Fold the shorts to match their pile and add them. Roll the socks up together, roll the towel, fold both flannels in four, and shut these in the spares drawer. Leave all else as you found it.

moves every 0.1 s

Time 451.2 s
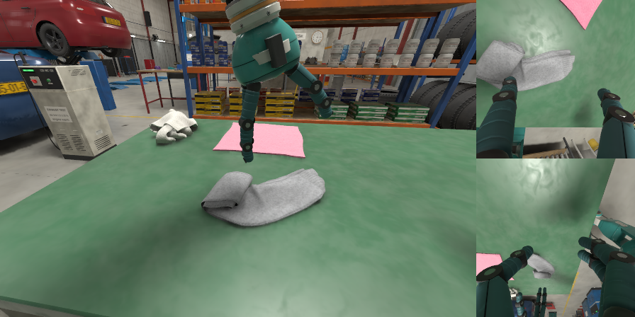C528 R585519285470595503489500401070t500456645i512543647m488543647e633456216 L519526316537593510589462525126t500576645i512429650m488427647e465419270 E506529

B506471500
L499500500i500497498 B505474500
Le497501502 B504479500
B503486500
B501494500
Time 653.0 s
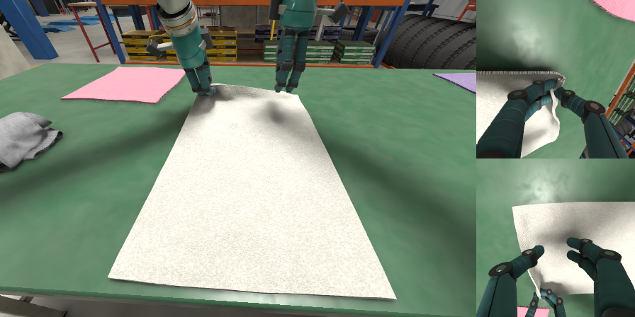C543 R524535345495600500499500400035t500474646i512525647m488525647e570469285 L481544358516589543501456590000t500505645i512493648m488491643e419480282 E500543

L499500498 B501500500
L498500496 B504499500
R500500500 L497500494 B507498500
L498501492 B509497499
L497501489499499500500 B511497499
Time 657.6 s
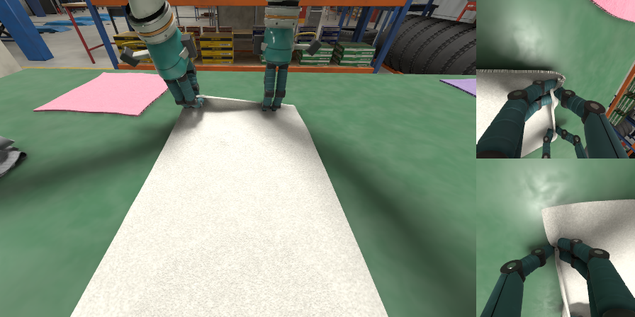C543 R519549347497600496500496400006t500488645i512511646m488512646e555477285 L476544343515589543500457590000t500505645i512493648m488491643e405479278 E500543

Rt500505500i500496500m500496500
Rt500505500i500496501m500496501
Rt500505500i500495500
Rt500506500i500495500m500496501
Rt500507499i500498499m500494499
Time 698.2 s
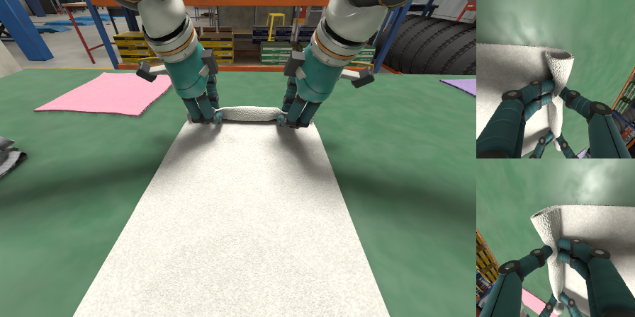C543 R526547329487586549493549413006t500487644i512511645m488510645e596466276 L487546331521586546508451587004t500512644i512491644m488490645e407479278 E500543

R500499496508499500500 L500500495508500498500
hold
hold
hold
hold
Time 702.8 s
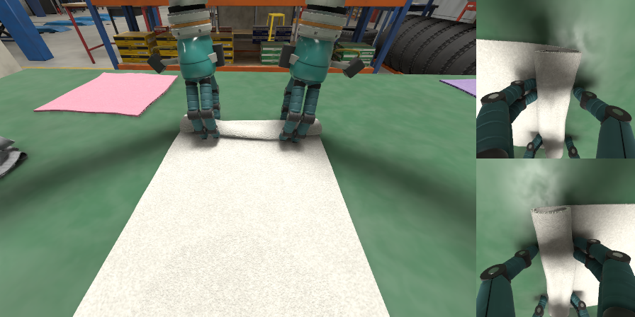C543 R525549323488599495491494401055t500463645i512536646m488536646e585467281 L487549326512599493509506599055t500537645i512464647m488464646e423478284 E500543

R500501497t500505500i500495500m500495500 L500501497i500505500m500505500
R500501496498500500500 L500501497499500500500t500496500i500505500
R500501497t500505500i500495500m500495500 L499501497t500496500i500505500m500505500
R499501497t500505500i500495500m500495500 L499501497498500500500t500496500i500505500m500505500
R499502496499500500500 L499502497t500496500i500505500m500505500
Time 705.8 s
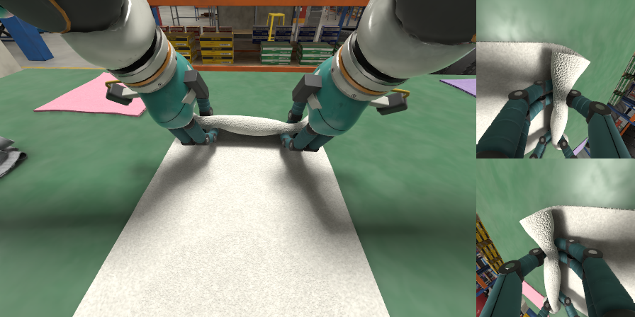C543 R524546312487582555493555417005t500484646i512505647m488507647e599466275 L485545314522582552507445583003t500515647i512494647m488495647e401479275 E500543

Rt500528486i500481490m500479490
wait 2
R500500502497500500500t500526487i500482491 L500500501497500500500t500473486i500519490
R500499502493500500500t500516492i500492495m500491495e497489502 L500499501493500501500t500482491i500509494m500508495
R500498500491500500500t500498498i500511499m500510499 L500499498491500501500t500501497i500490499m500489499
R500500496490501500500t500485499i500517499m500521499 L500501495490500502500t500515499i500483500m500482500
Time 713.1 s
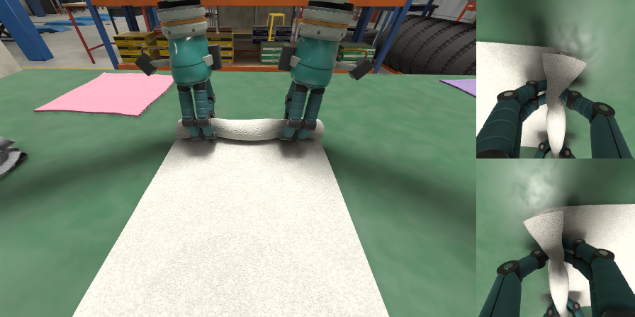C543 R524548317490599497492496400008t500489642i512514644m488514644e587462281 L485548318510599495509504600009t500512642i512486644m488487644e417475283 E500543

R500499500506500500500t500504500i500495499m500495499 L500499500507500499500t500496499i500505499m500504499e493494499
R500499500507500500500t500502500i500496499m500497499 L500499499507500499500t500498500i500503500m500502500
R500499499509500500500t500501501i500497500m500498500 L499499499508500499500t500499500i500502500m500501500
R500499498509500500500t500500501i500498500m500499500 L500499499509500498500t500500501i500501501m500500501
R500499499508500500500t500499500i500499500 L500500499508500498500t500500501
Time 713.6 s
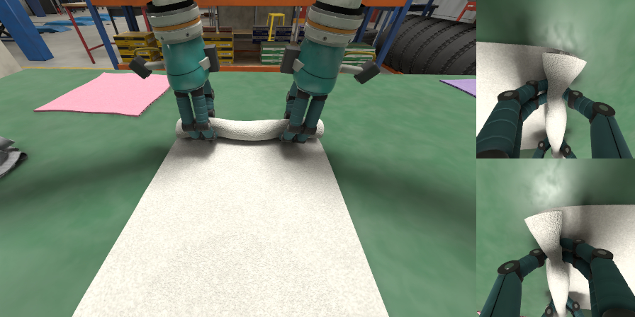C543 R524548317490599512492511401012t500486645i512514646m488515646e590460279 L485547318512599510509488599013t500515644i512485646m488485646e413473282 E500543

R500499500507500500500i500499500m500499500 L500500499507500499500t500500501i500500501m500500501
R500500499504500500500t500500501 Li500501500
Ri500500501m500500501 Lm500501500
L500500500
hold
Ri500499500m500499500 Lt500499500
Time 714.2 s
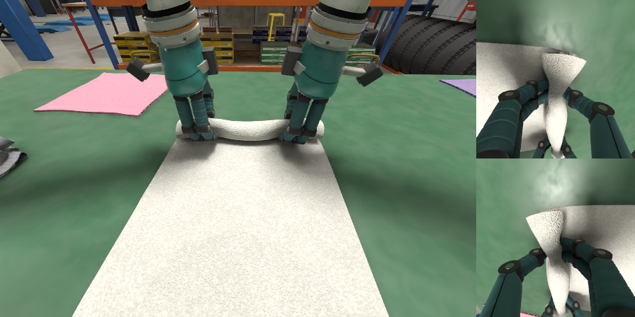C543 R524547317490598517492516402014t500485646i512515647m488515647e591459279 L485547318513598515509484598015t500516645i512485647m488484647e411473281 E500543

R500500500502500500500 L500500499503500499500
R500500499508500500500 L499500498508500498500
R500500497512500501500 L499499497512500498500
R500499496513499501500m500499500 L500499497513500498500
R501499496513499500500i500499500 L500499497513501498500
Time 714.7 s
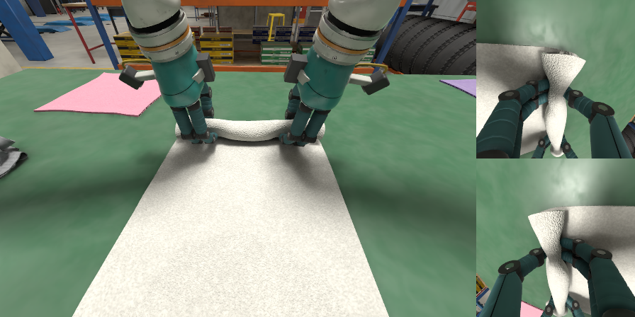C543 R524547316489593534492534406013t500485646i512515647m488515647e593459278 L485547317516593532508466594015t500517646i512485647m488485647e407474279 E500543

R500499497513500500500e504503499 L499499497513501498500
R500499497514500500500m500499500 L499498497514500497500
R500498497514499500500 L500499496513500497500
R499498497512499501500 L500498497511501498500e495505496
L500499498506501499500
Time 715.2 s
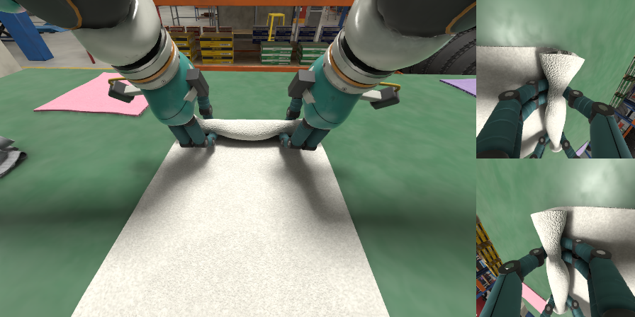C543 R524546315489583555493555417013t500485646i512515647m488515647e596463277 L485546316520583552507445583015t500517646i512485647m488485647e402477276 E500543

Ri500499500
hold
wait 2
R500500497499500500500t500500499i500500499 L500500498499500500500t500500499i500499500m500499500
R500499495497500500500t500495500i500505500m500505500 L500499496497499501500t500504500i500495500m500495500
R500498495494500500500t500490500i500510500m500510500 L500498495494499501500t500509500i500491500m500491500
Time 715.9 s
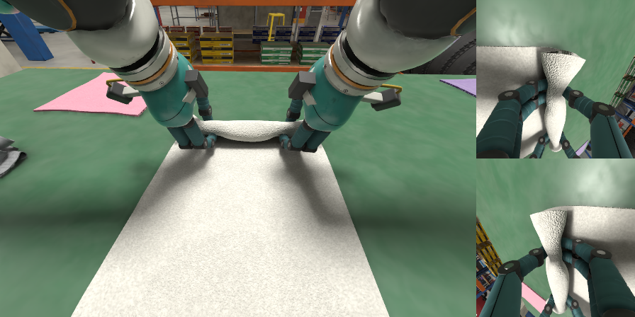C543 R524546314489584554493553416014t500484646i512515647m488515647e596463277 L485546315520584551507447584017t500518646i512483647m488483647e402477276 E500543

R500498494491501500500t500489500i500511500m500511500 L500498494491500501500t500510500i500490500m500490500
R499498494488501499500e496487502 L499499494488500502500
R499499494487500499500e495486502 L499499494487500503500
R499499494487500500500i500502500m500502500e496488501 L500499493487499503500
R500499492487501500500 L500499492487499502500
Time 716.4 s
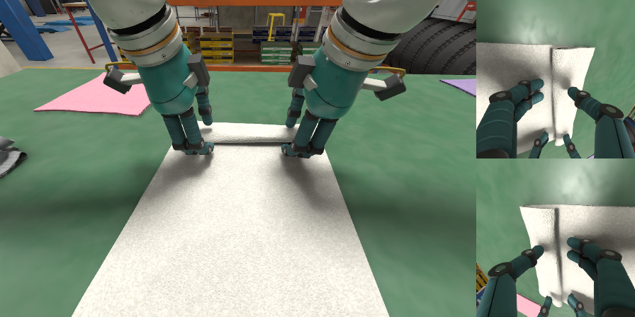C543 R524545310489593535492534406036t500473646i512526647m488526647e594457277 L485545311516593532508466594037t500528646i512474647m488474647e404472278 E500543

R500498492488501499500 L500498492488500502500
R499498492488500499500 L499498493489500502500
R499498493489500500500 L499498493490500502500
R499498494491500500500 L499498493491500502500
R500499494492500500500 L500499493492500501500
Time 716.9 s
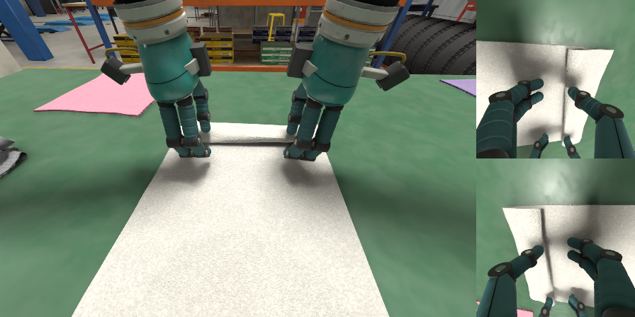C543 R523544305490598514492513401036t500473646i512526647m488526647e593455278 L484544306512598513509486599037t500528646i512474647m488473647e407470279 E500543

R500499494494500500500 L500499494494500501500
R500499496497500500500 L500500497496500501500
hold
L500500500
hold
R499500501t500505500i500496500m500495500 L500499501t500495500i500504500m500505500
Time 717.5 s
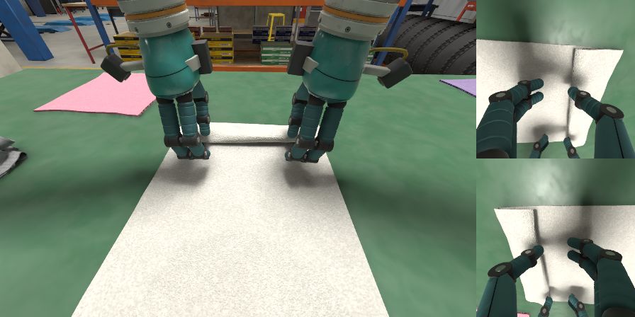C543 R523544303490599509492508401036t500473646i512526647m488526647e593455278 L484544304511599506509493599037t500528646i512474647m488473647e408470280 E500543

R499497505500501498500t500504499i500497499m500497499 L500497505502500502500i500505500
R499494510501501496500t500511497i500491498m500491498 L500495510503500504500t500497500i500502500m500502500
R499495513502500495500t500503499i500498499m500498499 L501495513502499504500t500494499i500505499m500505499
R499497515502500496500t500508498i500494499m500493499 L502496515502499504500t500499500i500501500m500501500
R500498516502500497500t500497501i500502501m500502501 L501498517t500495499i500504499m500504499
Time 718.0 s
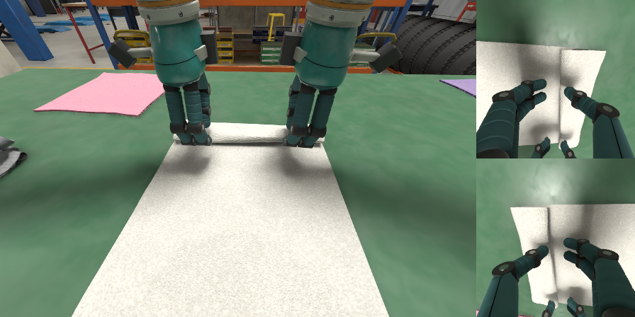C543 R523542309496599511491510401022t500481644i512520645m488520646e589454280 L485542310506599510508490599025t500521645i512479646m488479646e412468282 E500543

R501499518501500499500t500502500i500498500m500498500 L501499518t500501500i500500501m500500501
R501500520t500496502i500502501m500503501 L501500519501500500500m500500501
R501500520 L502500520i500499500m500499500
R502500520t500497501e494500502 L502500521
R502500520 L502500521
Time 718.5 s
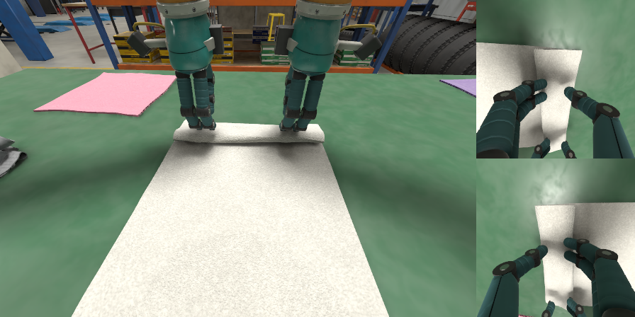C543 R524542319497599511492511401025t500479645i512520646m488521646e585455281 L485542321505599511508489599026t500522645i512479647m488479647e416469283 E500543

R502500520501500500500 L502500519
R502501518 L501501518501500500500
R502503517502500500500 L501503517502500500500
R501507514503500500500 L501507514503500500500
R500510507505500499500 L500510506505500500500
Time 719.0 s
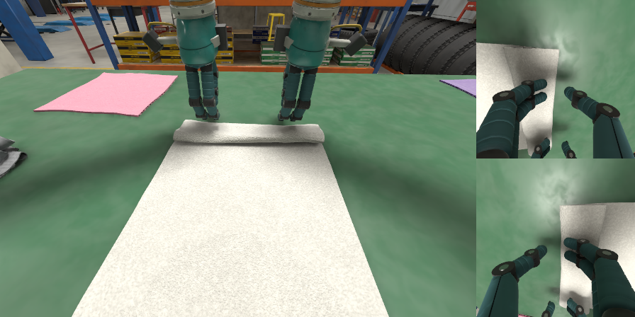C543 R525543329497599514492513401026t500478645i512521646m488521646e582457282 L486543330505599513508487599026t500522645i512479646m488479646e421470284 E500543

R500511500506500499500 L500511499506500499500
R500507497 L500507498
hold
hold
R500500500
L500500499
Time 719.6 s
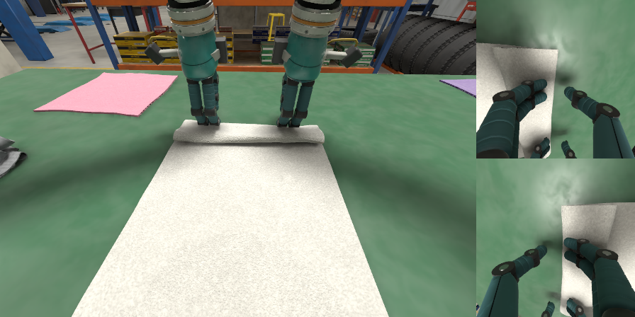C543 R525546329498598519492519402026t500478645i512521646m488521646e583458282 L486546330506598518508481598026t500522645i512479646m488479646e420472284 E500543

R499500497 L499500496
R499500494 L499500494
R500500493 L499500493e497495500
R500499492 L499500493
R500500492499500500500 L500499492499500500500
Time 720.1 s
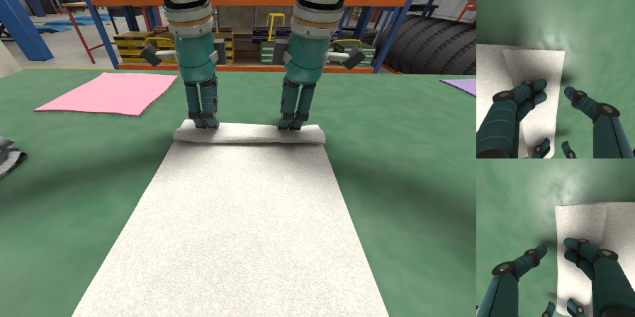C543 R524546326498598519492519402026t500478645i512521646m488521646e584458282 L486546327506598518508481598026t500522645i512479646m488479646e418470284 E500543

R499500491 L500499491
R499499491498500500500 L500499491498500500500
R500499491497500501500 L499499491497500501500
R500499491497500501500 L499499491497500501500
R499499490497500500500 L499499491497500500500
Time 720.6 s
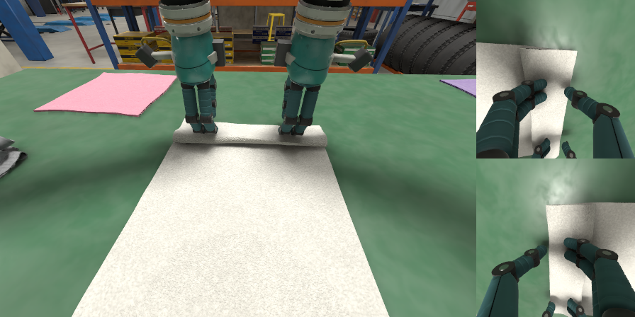C543 R524546321497599515492515401026t500478645i512521646m488521646e585457281 L485546322505599514508485599026t500522645i512479646m488479646e417470283 E500543

R498499490498500500500 L499499490
R499499490498500500500 L499499490498500500500
R500500490498500500500 L500500490
R499500491498500500500 L500500490498500500500
R499500491498500500500 L499500490498500500500
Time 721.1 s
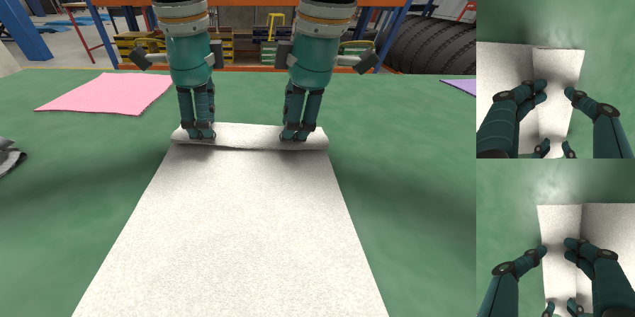C543 R523545316497599511492511401026t500478645i512521646m488521646e586457281 L485545317505599511508489599026t500522645i512479646m488479646e415470283 E500543

R499499490498500500500 L499499491498500500500
R499499491498500500500 L499499491497500500500
R500500492497500500500e500497500 L499500492497500500500
R500500492497500501500e500497500 L500500493497500501500
R499500493497500501500 L500500493497500501500
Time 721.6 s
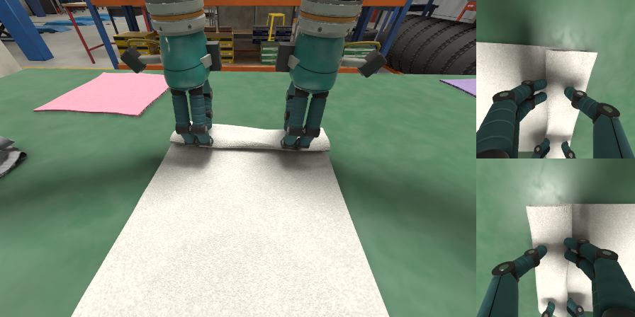C543 R523545311496600507492506401026t500478645i512521646m488521646e587455281 L485545312504600506508494599026t500522645i512479646m488479646e414470283 E500543

R500500493 L500500493498501500500
R500500495498500500500 L499500494498500500500
R500500497
hold
hold
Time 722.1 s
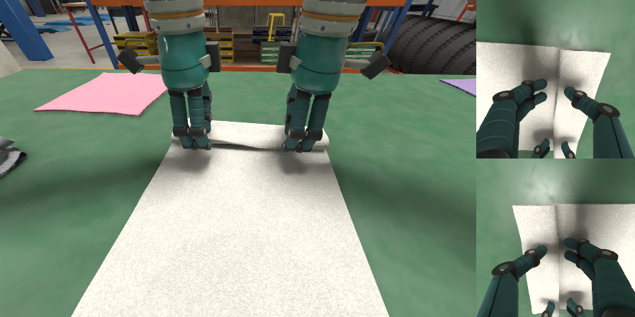C543 R523545308496600504492504400026t500478645i512521646m488521646e587456280 L484545309504600503508496600026t500522645i512479646m488479646e414470282 E500543

R500498500t500498500i500502500m500502500 L500499501500501499500t500502500i500498500m500498500
R500496500501500501500t500490500i500511500m500510500 L500497502501501498500t500511500i500489500m500489500
R500495500502500502500t500481500i500519500m500518500 L500496503501500498500t500519500i500481500m500481500
R500495500501500502500t500477500i500523500m500523500 L500496504501499498500t500523500i500477500m500477500
R501497501501500502500 L500497505
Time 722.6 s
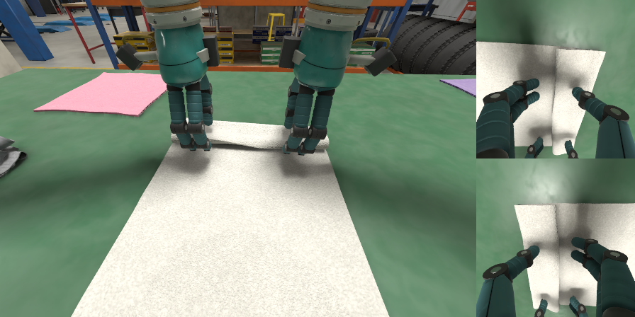C543 R523543308494600505491505400057t500462646i512536647m488536647e589454280 L485543311507600504508495600058t500538645i512463647m488463647e412469282 E500543

R501499502 L500499506500500499500
R501500504499500501500 L500500507499501499500
R500500507498500501500i500502500 L500501508
R500501509498500500500 L501501509498500500500
R501501510498500500500 L501501509
